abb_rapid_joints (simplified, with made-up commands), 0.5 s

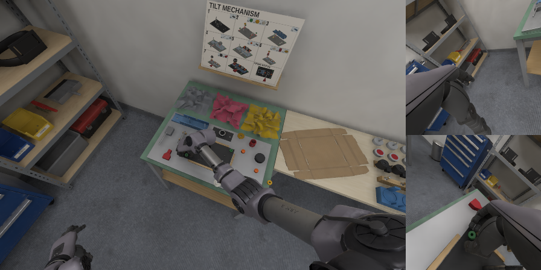R joints 26 -1 56 29 -58 -55, 574 -185 794, -1 -1 -100, 70 71 -1, 29, tips 15 23 124, 22 67 125, 5 68 126, -11 40 63, -27 39 56. L joints -5 14 106 11 -63 4, 456 339 889, 0 0 -100, -100 0 0, 96, tips 15 12 123, 26 -105 124, 5 -106 125, -16 -106 122, -40 -102 103. Torso joints 571. Base. Head -36 60. Camera 214 -39 1668, 41 -29 -87, -58 -81 0
T_ROB_R: MoveAbsJ [25.5,-1.0,56.1,28.6,-57.8,-55.2], v10, fine, tool0;
T_ROB_R: g_MoveTo 29.4;
T_ROB_R: Set_thumb [14.8,23.3,124.2];
T_ROB_R: Set_index [22.3,67.2,124.9];
T_ROB_R: Set_middle [5.0,68.2,125.5];
T_ROB_R: Set_ring [-11.3,39.8,63.3];
T_ROB_R: Set_little [-27.4,39.0,55.6];
T_ROB_L: MoveAbsJ [-5.4,13.6,105.6,11.3,-62.8,4.1], v10, fine, tool0;
T_ROB_L: g_MoveTo 96.0;
T_ROB_L: Set_thumb [15.0,12.0,123.1];
T_ROB_L: Set_index [25.9,-105.4,124.4];
T_ROB_L: Set_middle [5.0,-106.2,125.3];
T_ROB_L: Set_ring [-16.1,-106.3,121.7];
T_ROB_L: Set_little [-39.7,-102.0,103.2];
Set_torso [571.2];
Set_base [0.0,0.0,0.0];
Set_head [-35.5,60.1];

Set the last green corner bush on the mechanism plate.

T_ROB_R: MoveAbsJ [22.5,0.3,62.8,33.3,-58.5,-56.1], v60, fine, tool0;
T_ROB_R: g_MoveTo 26.1;
T_ROB_R: Set_thumb [15.0,26.2,124.0];
T_ROB_R: Set_index [22.2,67.0,125.7];
T_ROB_R: Set_middle [5.0,67.5,125.7];
T_ROB_R: Set_ring [-11.5,40.2,65.3];
T_ROB_R: Set_little [-27.4,38.0,59.7];
T_ROB_L: MoveAbsJ [-5.4,13.7,105.6,11.3,-62.8,4.1], v10, fine, tool0;
Set_base [0.0,-0.1,0.0];
Set_head [-35.4,60.1];
